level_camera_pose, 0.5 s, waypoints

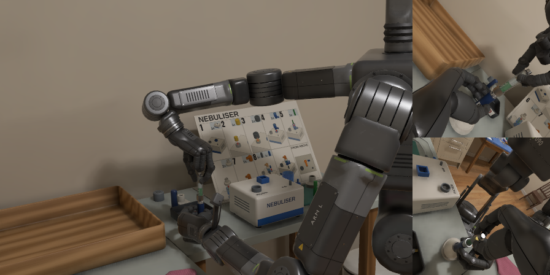R -38 429 1266, 2 100 -1, 93 -2 -37, 7, tips 15 35 124, 23 57 126, 6 57 126, -10 43 56, -22 42 51. L -41 524 1259, 23 10 97, 97 0 -23, 13, tips 15 -32 124, 25 -60 126, 7 -60 125, -10 -43 56, -22 -42 51. Base. Camera 600, -1 25 97, 100 5 0
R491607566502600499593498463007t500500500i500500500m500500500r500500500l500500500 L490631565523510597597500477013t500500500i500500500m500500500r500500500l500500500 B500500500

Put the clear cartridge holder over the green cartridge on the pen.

R491609566502600499593498464000t502512496i498490496m500496498l501499501 L490632565523510597597501477000t500477492i498512496m499510496l501501501
